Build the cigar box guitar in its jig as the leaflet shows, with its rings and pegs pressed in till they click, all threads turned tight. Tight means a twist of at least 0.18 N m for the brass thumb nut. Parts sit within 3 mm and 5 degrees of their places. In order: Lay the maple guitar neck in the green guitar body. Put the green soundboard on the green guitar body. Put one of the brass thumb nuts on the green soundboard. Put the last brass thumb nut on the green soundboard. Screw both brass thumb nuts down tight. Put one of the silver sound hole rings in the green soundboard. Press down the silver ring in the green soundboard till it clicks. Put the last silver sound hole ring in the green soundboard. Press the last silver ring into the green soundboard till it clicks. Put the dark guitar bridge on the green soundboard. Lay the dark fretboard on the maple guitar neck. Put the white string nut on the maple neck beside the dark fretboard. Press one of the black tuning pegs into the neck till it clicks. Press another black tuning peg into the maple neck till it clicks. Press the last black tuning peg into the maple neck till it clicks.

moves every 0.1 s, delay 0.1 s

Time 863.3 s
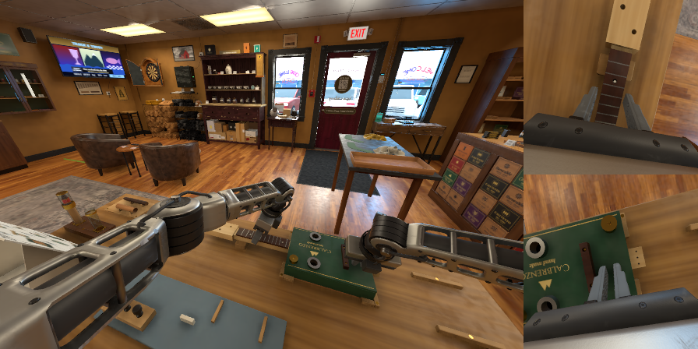C526 R570616338513591540595500469012e612547266 L494618365466593510531501595045e462555311

L501498501
L503487499
L504475496
L497472486500500500497
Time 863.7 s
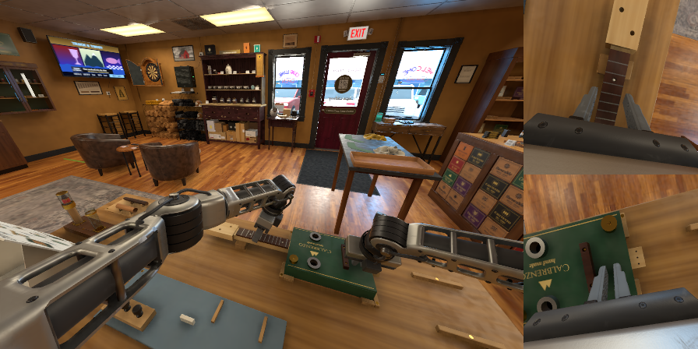C526 R570616338513591540595500469012e612547266 L495614365466593511531500595045e461554311

L488478474499500500493
L478488463
L472496456500499500496
L470501452e450501497
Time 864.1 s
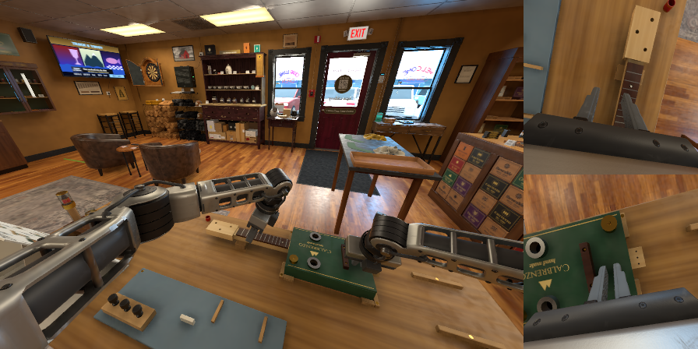C526 R570616338513591540595500469012e612547266 L489606353466593511531500595034e447550314

L470502451499499500495e455495495
L470501452e459493493
L470502452499499501496e464491492
L470502451e465492490
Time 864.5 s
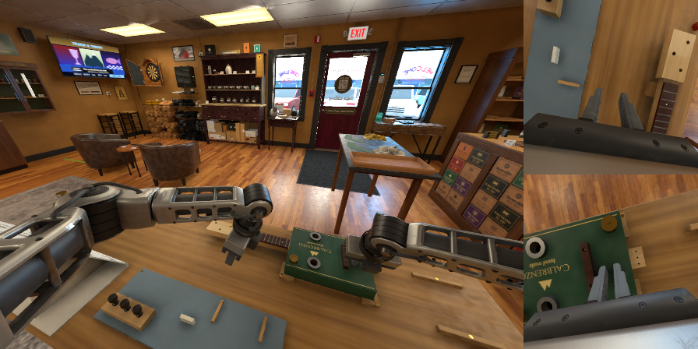C526 R570616338513591540595500469012e612547266 L476606332466593511530499595025e426549312

L470502451498499500495
L470503453
L471507456
L475515469
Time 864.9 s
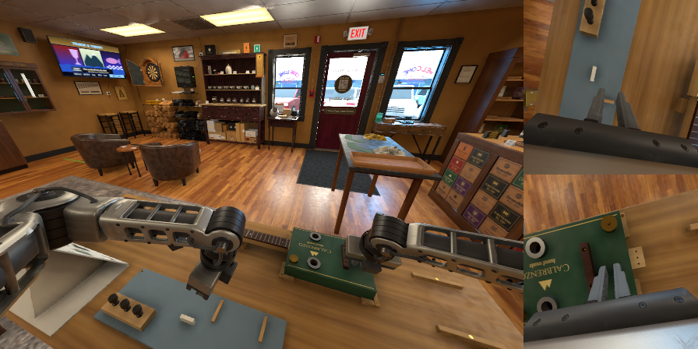C526 R570616338513591540595500469012e612547266 L463607312466594510530500596020e412548306

L481521484
L490516494
L497507499
hold
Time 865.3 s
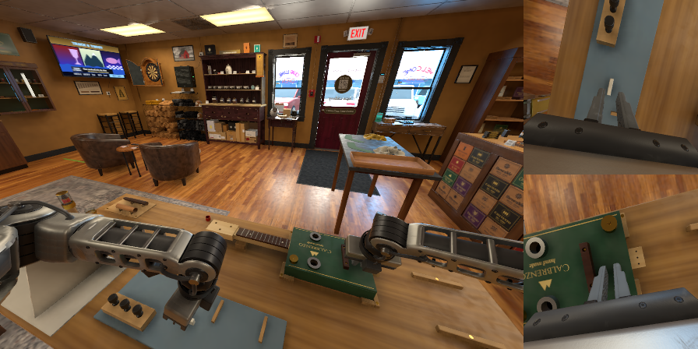C526 R570616338513591540595500469012e612547266 L457613305466594510529501596020e404551301

hold
L497510501501499501500
L493520502
L492523503500499500500
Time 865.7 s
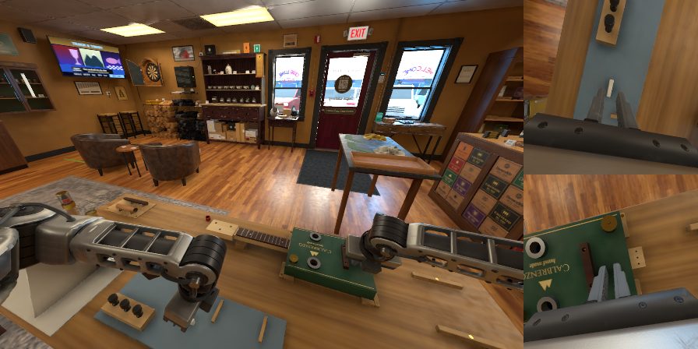C526 R570616338513591540595500469012e612547266 L456616306465593510528500596020e404552301

L493520503
L495514502
L497508501
hold
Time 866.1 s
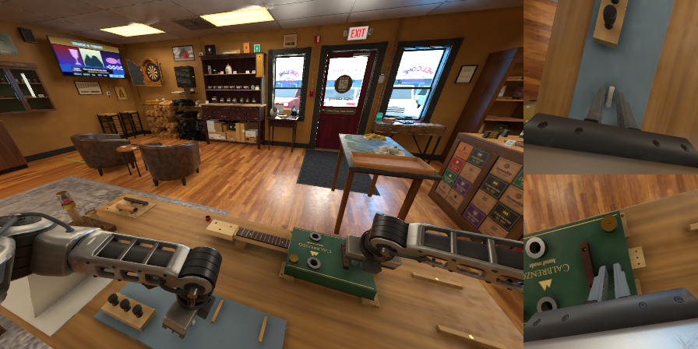C526 R570616338513591540595500469012e612547266 L453624306465593510528500596020e402555299

hold
hold
L501500501500500500492
hold
hold
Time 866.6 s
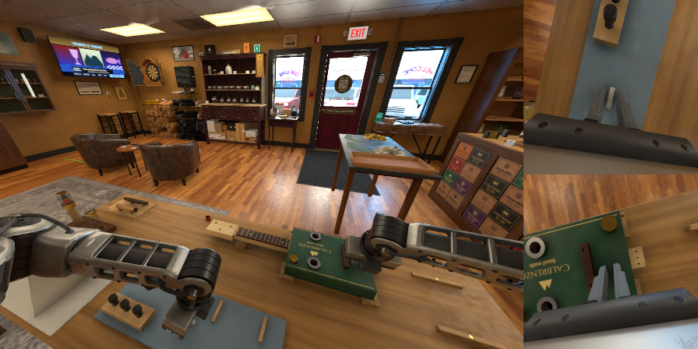C526 R570616338513591540595500469012e612547266 L453624306465593510528500596018e402555299

hold
L500501500500500500487
hold
hold
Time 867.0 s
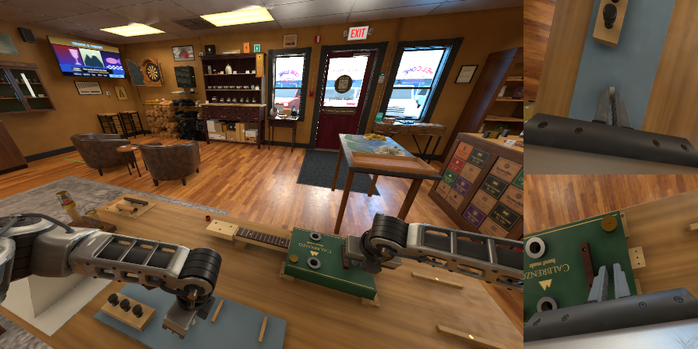C526 R570616338513591540595500469012e612547266 L453624307465593510528500596006e402555299

hold
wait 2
L500486501e499490502
L500471502
L502462507
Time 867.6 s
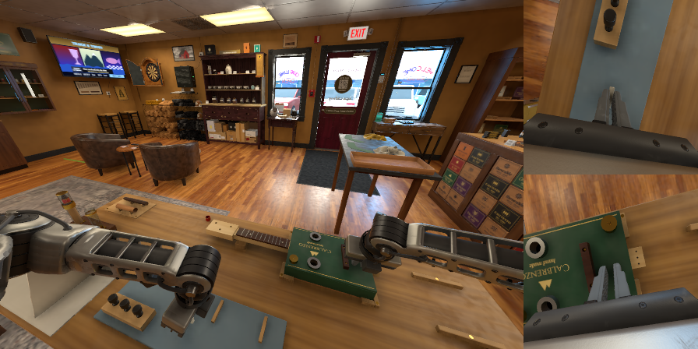C526 R570616338513591540595500469012e612547266 L453620307466593510528500596006e402554299

L504463512500503500500
L506472522500513500500
L509484530500524501500
L512493538500529500500
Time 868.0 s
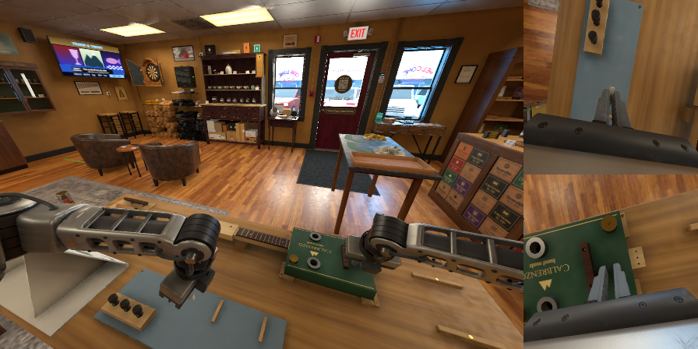C526 R570616338513591540595500469012e612547266 L455607313467593514540500592006e401547300

L513498542500529500500
L514500544500530500500e504492504
L515501543500530500500e504493504
L515501543501530499500e504495503
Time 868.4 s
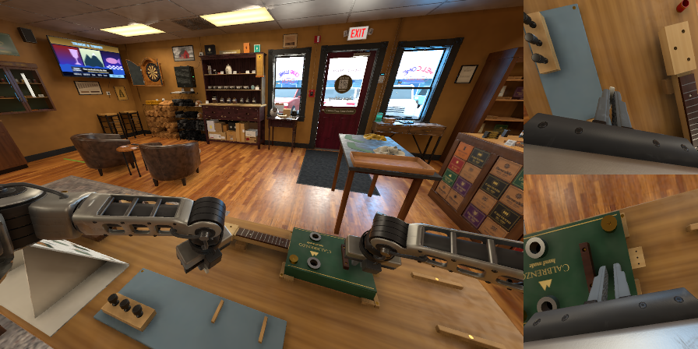C526 R570616338513591540595500469012e612547266 L461605331476593526575501566006e404544302

L515501542501530499500e505498503
L515500543501530500500e506496504
L515500542500530500500
L516501542500530499500
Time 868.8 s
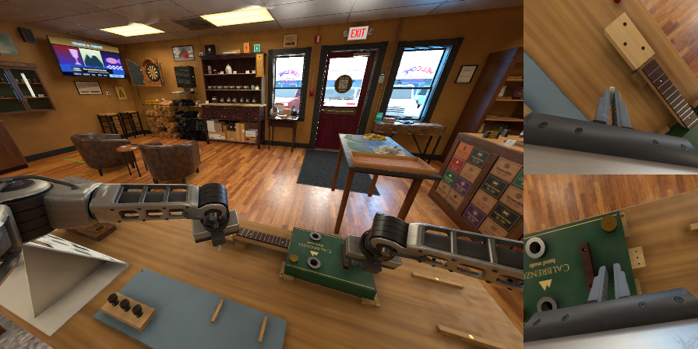C526 R570616338513591540595500469012e612547266 L467605349489593534596501528006e406542304

L516501541500530499500
L515501540500530500500
L514504537501528500500
L511513528501521499500
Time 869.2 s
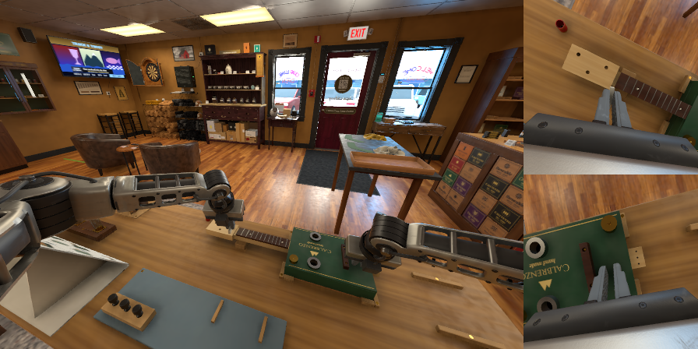C526 R570616338513591540595500469012e612547266 L473606366505594535599500485006e411542306

L507519518500512499500
L503515508500506500500
hold
hold
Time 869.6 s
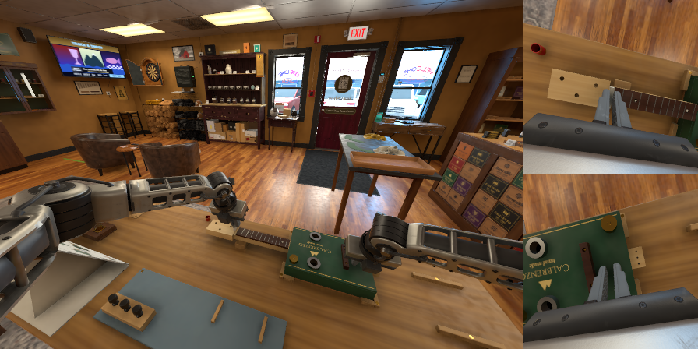C526 R570616337513591540595500469012e612547266 L475611372511593534595500469006e416546308

hold
L501501501
L501503501
L500506500500499500500
L500507500
